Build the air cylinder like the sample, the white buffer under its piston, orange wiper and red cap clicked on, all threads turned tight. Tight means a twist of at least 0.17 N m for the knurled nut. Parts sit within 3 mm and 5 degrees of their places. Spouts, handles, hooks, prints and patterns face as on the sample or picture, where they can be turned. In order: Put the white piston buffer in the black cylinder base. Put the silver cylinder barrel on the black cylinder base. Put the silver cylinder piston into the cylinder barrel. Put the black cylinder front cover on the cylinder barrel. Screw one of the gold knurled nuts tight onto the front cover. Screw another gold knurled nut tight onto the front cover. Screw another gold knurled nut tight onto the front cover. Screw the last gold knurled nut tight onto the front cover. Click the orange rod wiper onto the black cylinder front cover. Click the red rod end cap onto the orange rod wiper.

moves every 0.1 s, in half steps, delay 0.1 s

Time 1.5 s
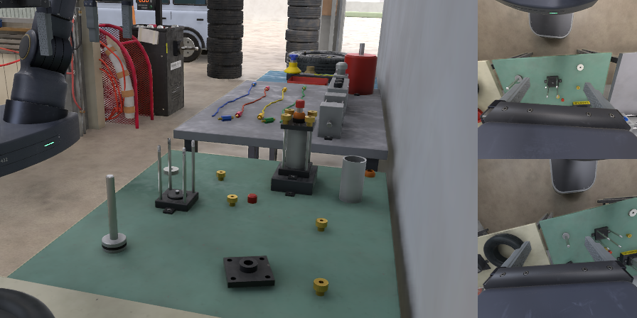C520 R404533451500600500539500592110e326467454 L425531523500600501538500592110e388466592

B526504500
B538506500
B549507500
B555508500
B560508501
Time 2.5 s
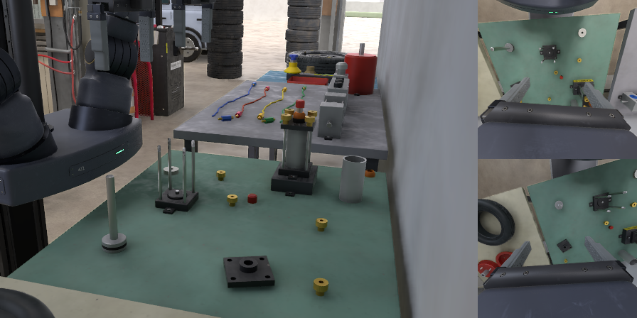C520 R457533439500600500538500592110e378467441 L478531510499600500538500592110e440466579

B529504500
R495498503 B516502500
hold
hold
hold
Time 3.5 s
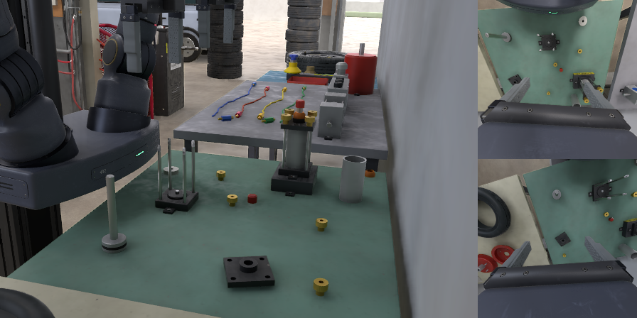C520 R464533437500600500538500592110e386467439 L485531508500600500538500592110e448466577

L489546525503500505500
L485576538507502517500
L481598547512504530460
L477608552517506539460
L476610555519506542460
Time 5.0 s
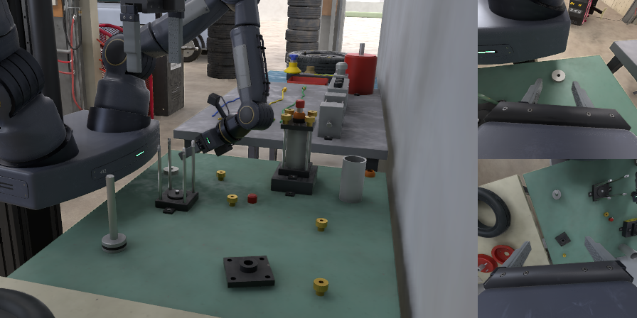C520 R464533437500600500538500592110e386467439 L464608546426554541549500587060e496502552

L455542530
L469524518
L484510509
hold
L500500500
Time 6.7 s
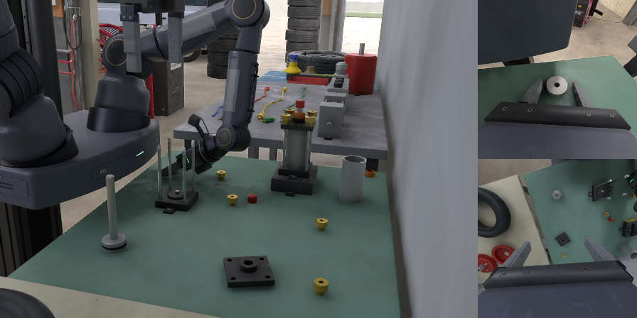C520 R464533437500600500538500592110e386467439 L452621554426553541549500587060e502514549

L498500501500500500460
L498500501500500500460
L499500503500500500460
L500500500500500500490
L500500500500500500490
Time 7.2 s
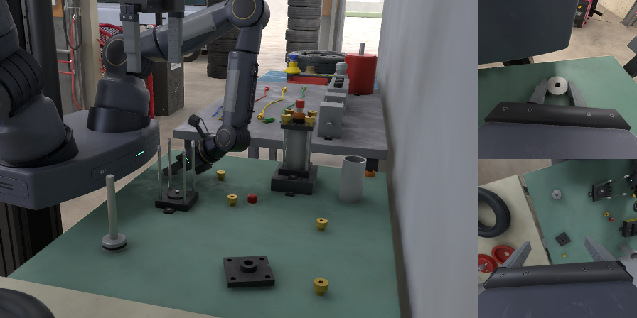C520 R464533437500600500538500592110e386467439 L452621554426553542549500587041e502514549

L498500501500500500490
hold
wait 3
L512480493e495482512
L528456484500502500500
L547432469500508500500
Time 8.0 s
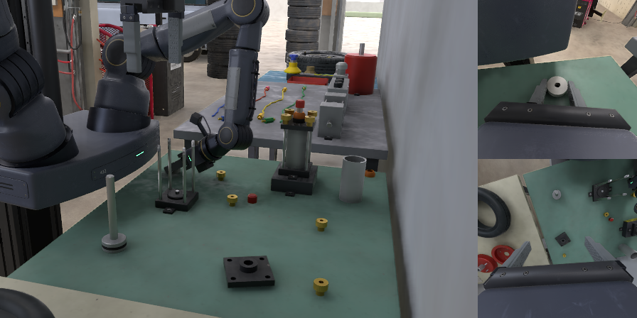C520 R464533437500600500538500592110e386467439 L455616552426553542549500587041e501511551

L561414454500516500500
L556400441500526500500
L539394435500534500500
L522394428501536502500
L512396420501536502500
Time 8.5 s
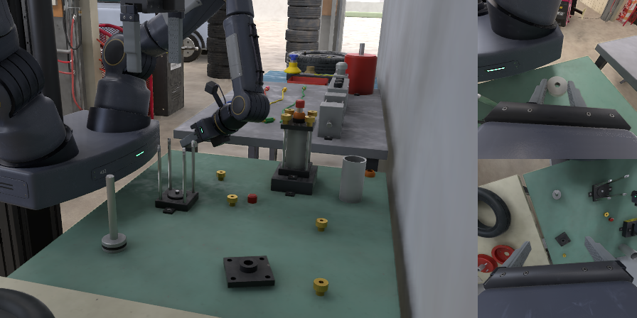C520 R464533437500600500538500592110e386467439 L468590536439553558569500572041e489494544

L500416406501536502500
L488440392500534500500
L476472387500528500500
L472498401501516502500
L477512430501508502500
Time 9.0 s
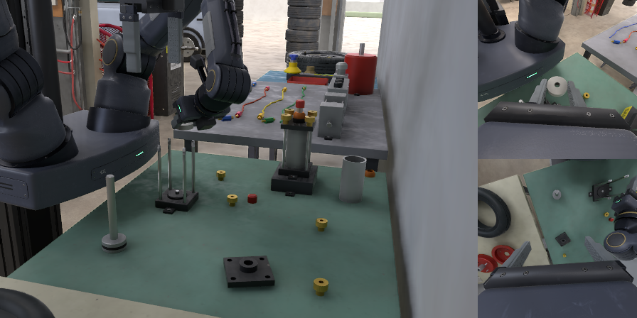C520 R464533437500600500538500592110e386467439 L465577511456553572585500553041e481493529

L486516459
L493510483
L496504497
hold
hold
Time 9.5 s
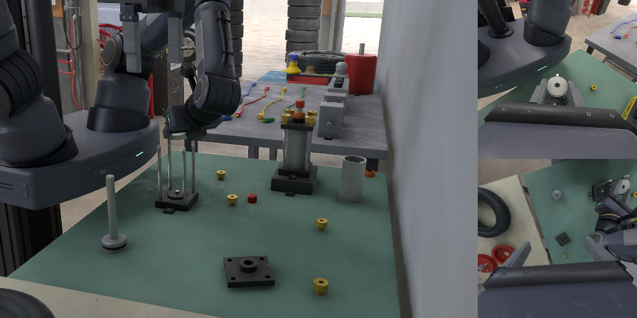C520 R464533437500600500538500592110e386467439 L463580503457553573586500551040e480498520

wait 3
L497498504
hold
hold
L499498503
hold
L499504503
L499524503
L497548504
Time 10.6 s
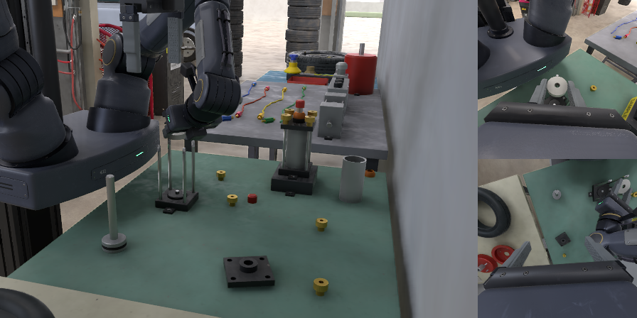C520 R464533437500600500538500592110e386467439 L463580504457553573586500551040e480498520

L497570504
L499582503e520554475
L499584503499500498500e520560475
L499584503
L499574503
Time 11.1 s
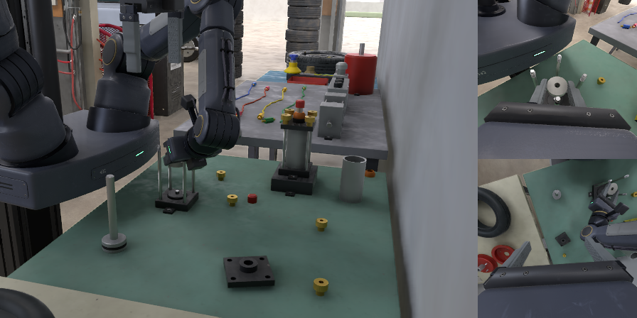C520 R464533437500600500538500592110e386467439 L463601504457552573586500551040e485513512

L498560501
L498540501
L499524503
L499518503
L499518503
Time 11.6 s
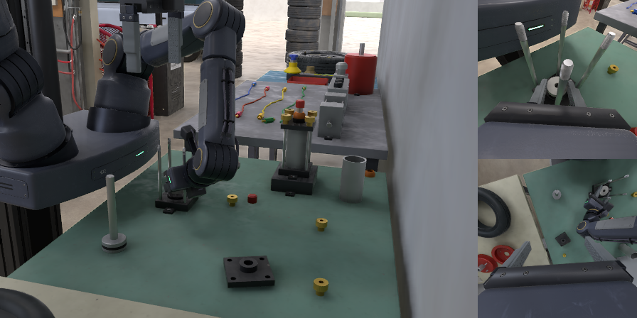C520 R464533437500600500538500592110e386467439 L463613504457553573586500551040e486521509

L499510503
L499506503
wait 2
L499506503499500498510
L499506503499500498508
hold
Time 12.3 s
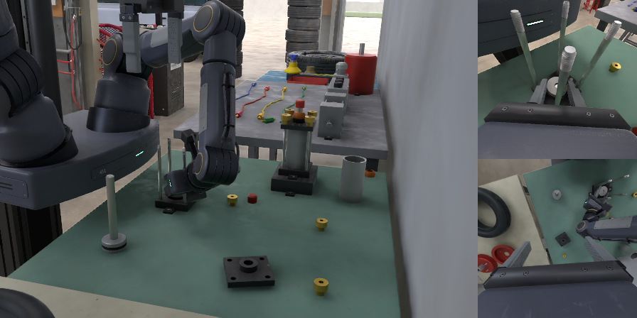C520 R464533437500600500538500592110e386467439 L463614504457553573586500551040e486522509

hold
hold
hold
L498484501
L498458501
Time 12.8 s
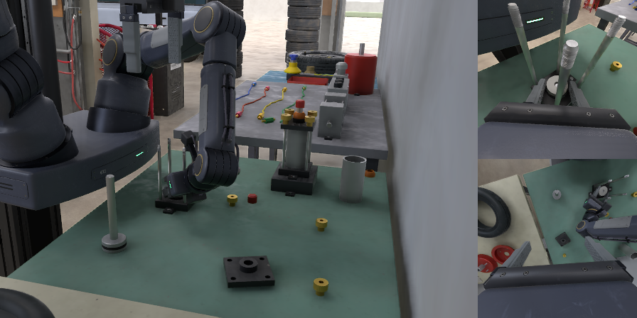C520 R464533437500600500538500592110e386467439 L463615504457553573586500551048e486522509

L498428501
L499406503
L499396503
L499394503
L508406502
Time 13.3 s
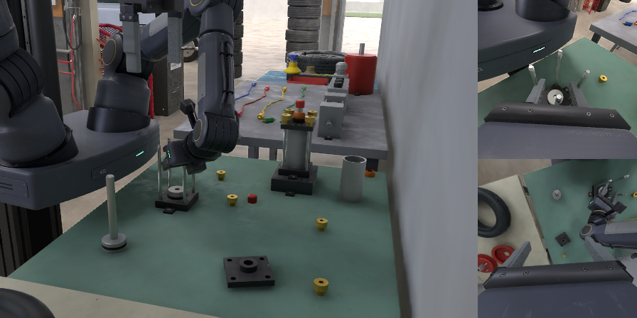C520 R464533437500600500538500592110e386467439 L463593504457554573586500551048e482504517

L524432505500500500500
L555462508494500497500
L596486512482500489500
L622502517472500483524
L632510518465500478500e527488565
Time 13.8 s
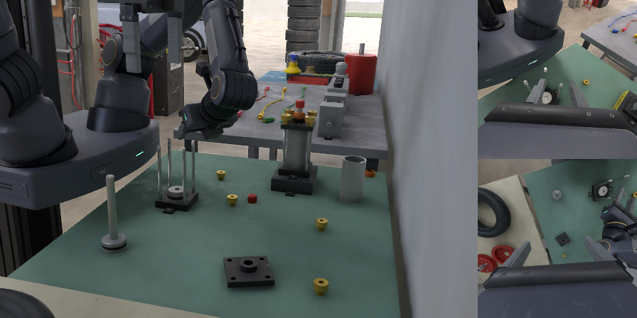C520 R464533437500600500538500592110e386467439 L475580505459560569586500551048e483497524

L630514519462500478500
L634516519460500477500
L631516516461500476500
L632516515460502474500
L633516517460502474500
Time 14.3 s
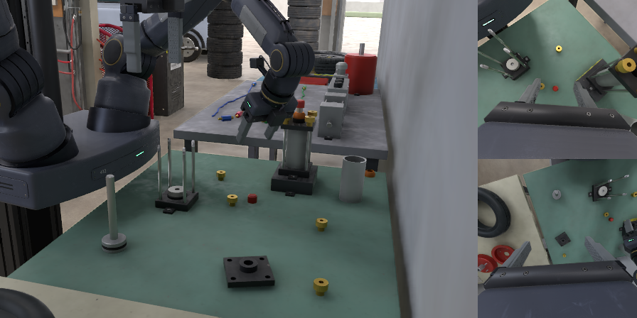C520 R464533437500600500538500592110e386467439 L514585510476588540586500552072e490495544

L631516516461500476500
L631514513461500476500
L634516514462500478500
L624518513470500483500
L615520513481500487500
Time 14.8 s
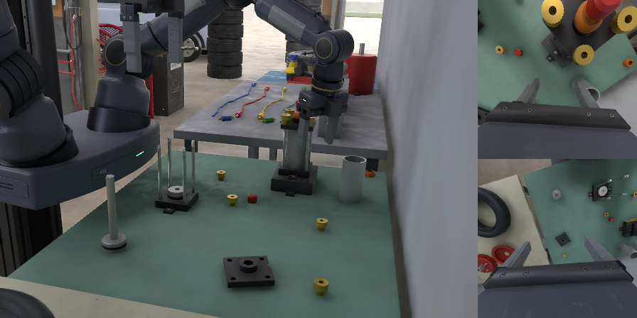C520 R464533437500600500538500592110e386467439 L550589514495600507586500552072e497503556

L593520510489500492500
L559520503
L528516500
L508508498
L500500500
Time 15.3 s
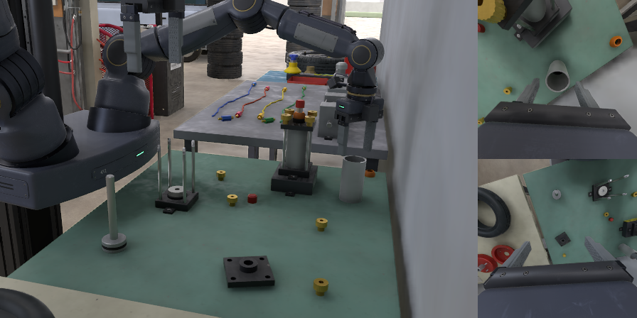C520 R464533437500600500538500592110e386467439 L568593516499600500586500551072e503514554

hold
hold
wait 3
L496498497
hold
hold
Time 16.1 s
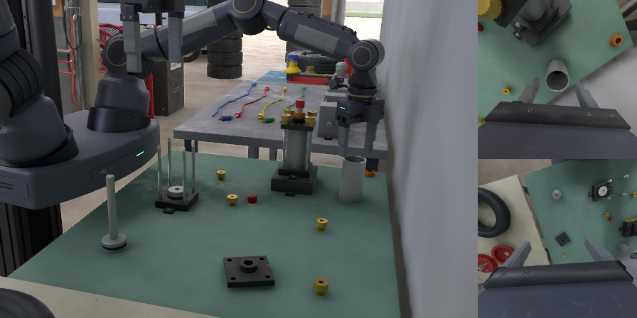C520 R464533437500600500538500592110e386467439 L569593516500600500586500551072e503514553

hold
L497514499
L496528500
L497534502
L498530501
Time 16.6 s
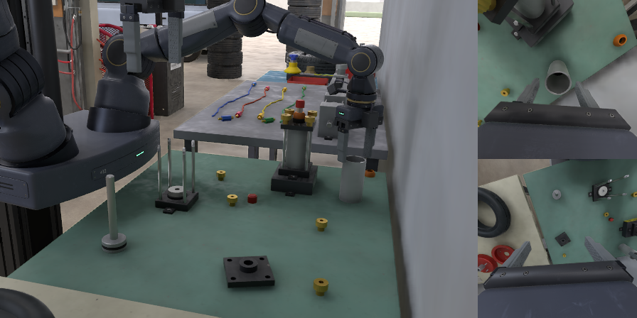C520 R464533437500600500538500592110e386467439 L568598516500600500586500552072e503516553

L498522501
L498512501
L498504501
hold
L498498501499500498460
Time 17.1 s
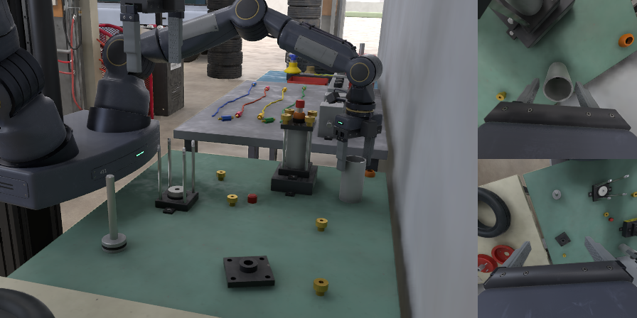C520 R464533437500600500538500592110e386467439 L568602516500600500586500552072e504518553

L497498499499500498460
L498498501500500500460
hold
L498500501500502500460
L497498499500500500490
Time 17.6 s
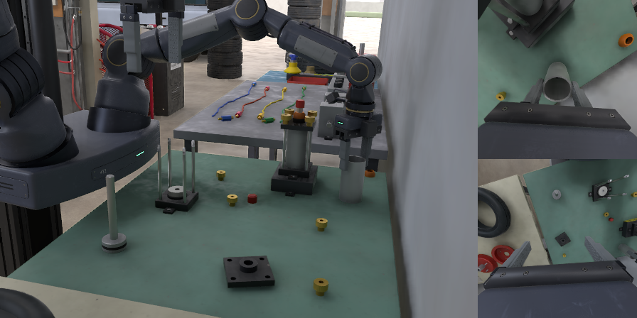C520 R464533437500600500538500592110e386467439 L568602516500600500586500551054e504518553

L498498501500500500490
L498498501500500500490
hold
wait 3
L486478499
L469458497499504498500
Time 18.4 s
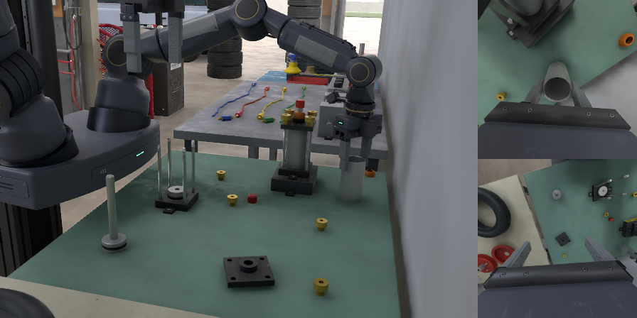C520 R464533437500600500538500592110e386467439 L567601516500600500586500551054e503516553

L438440491499510498500e470428528
L406432488500518500500e458414535
L392432487501526502500
L387436487501530502500
L385438487501530502500
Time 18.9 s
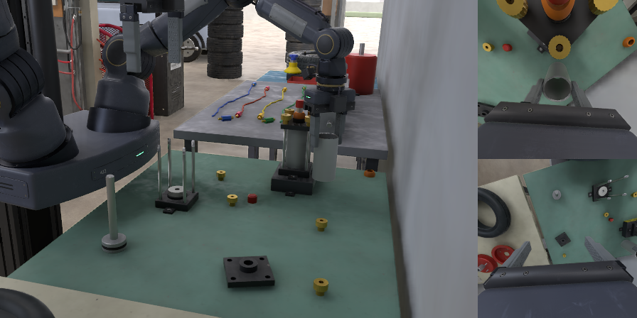C520 R464533437500600500538500592110e386467439 L547586513501600500593499537054e494498560

L385438487500530500500
L382438486500532500500
L385440487501532502500
L382440486501532502500
L382444486501532502500
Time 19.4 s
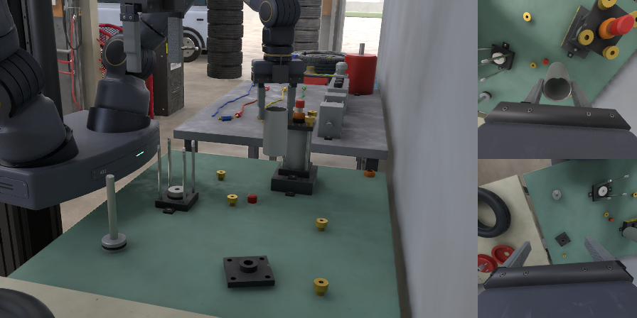C520 R464533437500600500538500592110e386467439 L513568509501600500600499506054e474478569

L378450486501532502500
L375458485499530503500
L377470484499528503500
L372480485501526502500
L382492486500516500500
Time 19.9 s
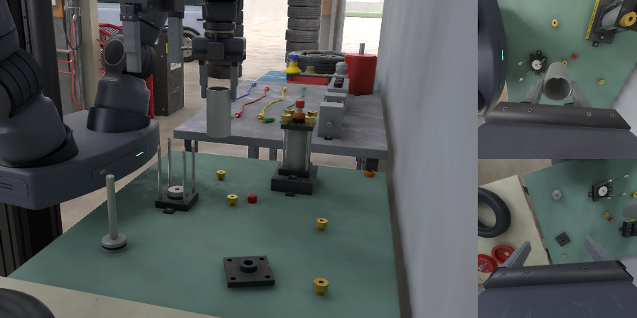C520 R464533437500600500538500592110e386467439 L483559505501600500598499481054e461471574

L396502487500508500500
L426508491
L454512496499502503500
L478508498
hold
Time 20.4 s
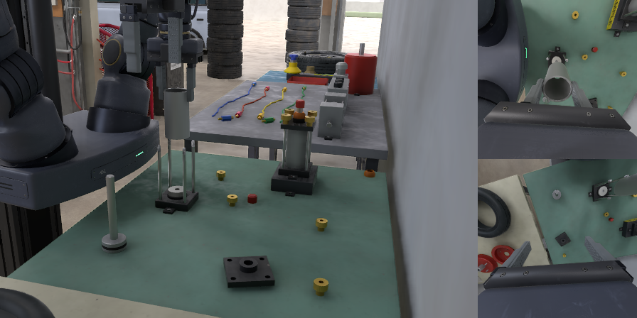C520 R464533437500600500538500592110e386467439 L463561503500600500597500475054e456468573

hold
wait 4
L501500502
hold
hold
hold
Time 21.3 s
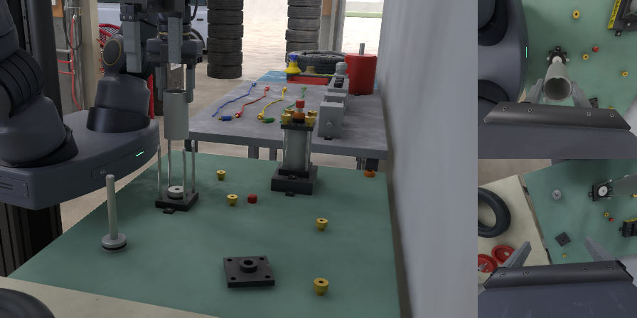C520 R464533437500600500538500592110e386467439 L463561503500600500597500475054e456468573

L497524504
L497552504e530510481
L499572503
L498582501
L497586502
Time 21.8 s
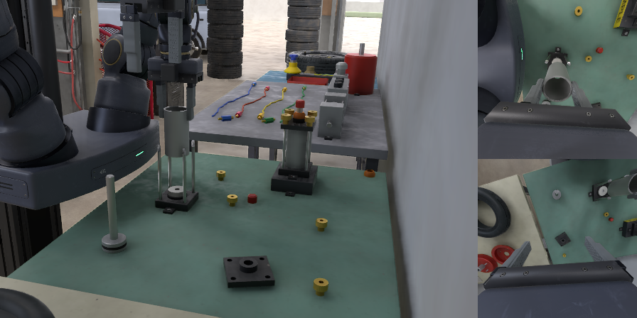C520 R464533437500600500538500592110e386467439 L463576503500600500597500475054e464471566

L497584502
L498576501
L498564501
L498542501
L497526502
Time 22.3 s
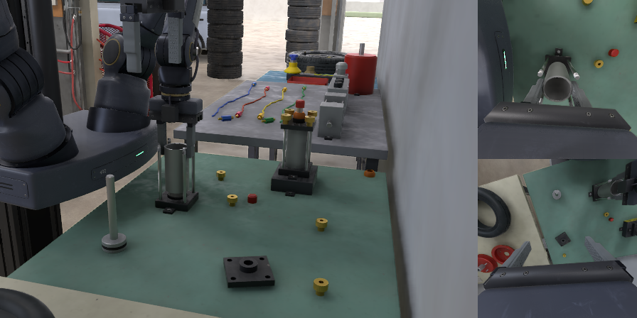C520 R464533437500600500538500592110e386467439 L463594503500600500597500475054e472476555

L499520503
L499522503
L498524501
L499530503
L499528503
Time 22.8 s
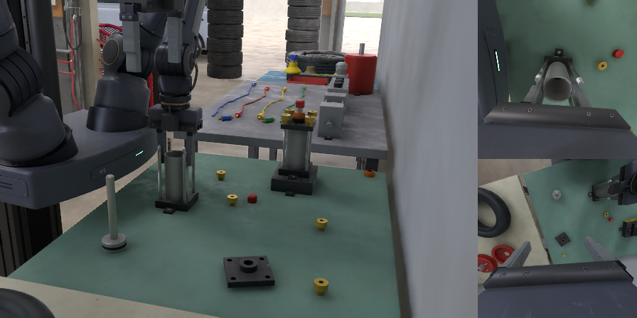C520 R464533437500600500538500592110e386467439 L463598503500600500597500476054e474478550

hold
hold
hold
L499514503
L499502503502500499511
L499500503
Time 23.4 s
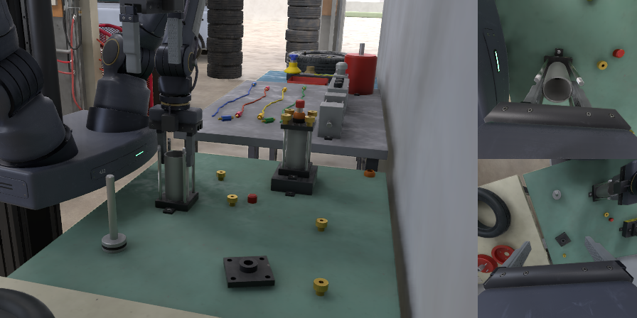C520 R464533437500600500538500592110e386467439 L463598503500600500597500475054e474478551

hold
hold
L497492502
L499466503
L499442503
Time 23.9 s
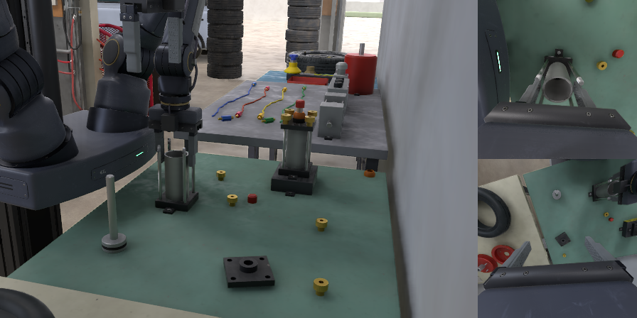C520 R464533437500600500538500592110e386467439 L463597503500600501597500475065e474478550

L498458501
L498490501
hold
hold
hold
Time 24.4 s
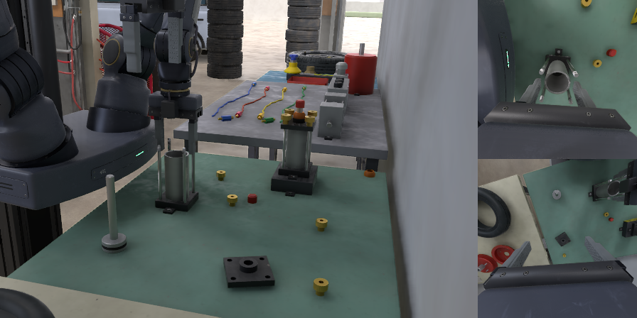C520 R464533437500600500538500592110e386467439 L463591503500600501597500475065e471475556

L498500501498500501479
hold
hold
hold
hold
hold
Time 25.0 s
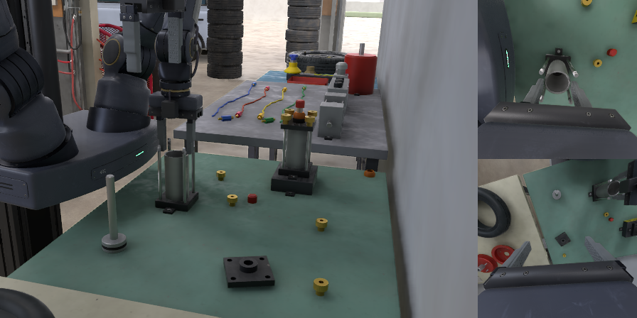C520 R464533437500600500538500592110e386467439 L463591503500600500597500475048e471475556

L498502501
L498508501
L498516501
L498520501
L498528501
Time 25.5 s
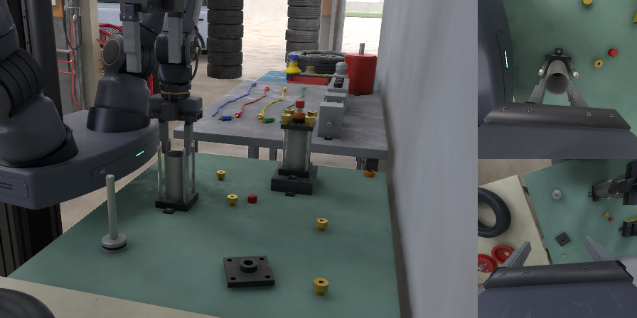C520 R464533437500600500538500592110e386467439 L463592503500600500597500475044e472476555

L498538501
L498534501
L500500500
hold
hold
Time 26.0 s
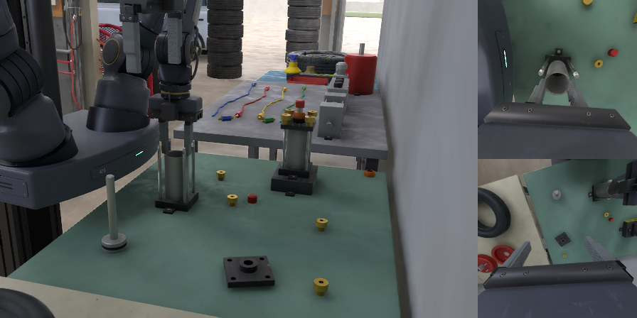C520 R464534437500600500538500592110e386467439 L463592503500600500597500475044e471476555

hold
hold
hold
R497502502 L498496501
R488510507 L498476501
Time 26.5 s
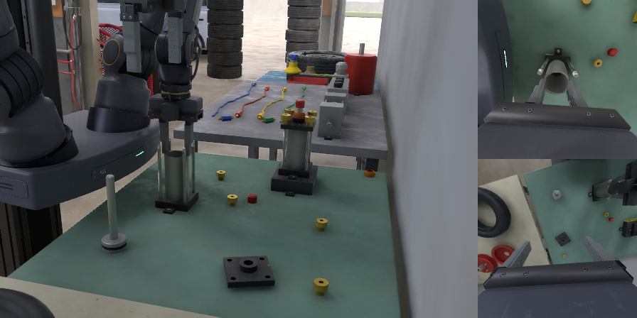C520 R464533437500600500538500592110e386467439 L463592503500600500597500475044e471476555

R476526514500498500460 L500454504
R461554520500494500460 L506444519500496500500
R450582526500492500460 L518442540500490500500
R447596528500490500500 L534444568500478500500
R447602528500488500460 L544450590500466500516
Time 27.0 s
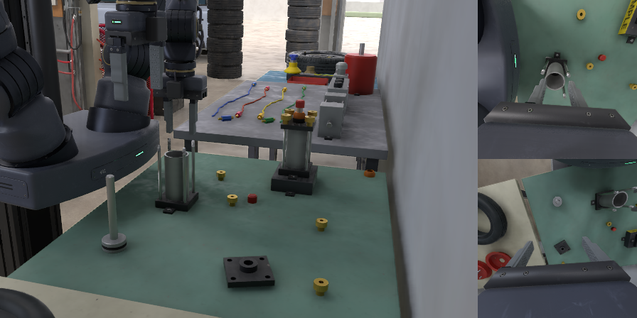C520 R455548441500600500534500594092e381467440 L466579509500600500598500481044e465472567

R447602528500488500460 L548454602500458500500
R446604526500490500468 L551454607502456499500
R453592522499492498500 L549456603502456499500
R459582521500494500500 L551456607500454500500
R471558514 L552458609500456500500
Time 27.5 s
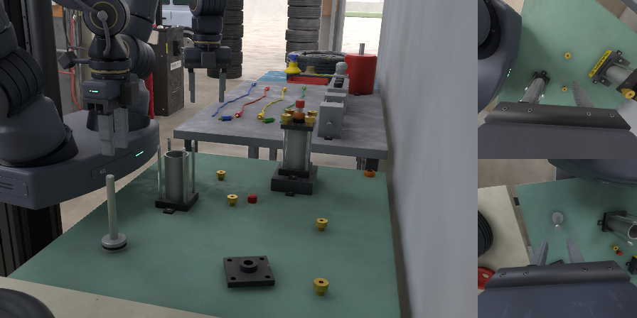C520 R441577448500600500524500597038e383467440 L481565539500600499597500525060e436467589

R485534506 L552460604502460499500
R495516503 L547466595503470501500
L541472585503480501500
R498500501 L530486561502490499500
L517496539
